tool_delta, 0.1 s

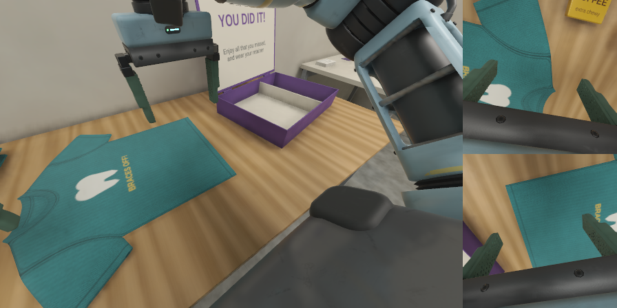R -85 132 258, 0 100 0, -82 0 -57, 110. L -349 208 47, 0 100 0, -82 0 -57, 110. Base. Head -35 45. Camera 355, 0 71 71, 100 0 0

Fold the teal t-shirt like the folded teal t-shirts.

R500500500 L500500500500500500500 B509517487
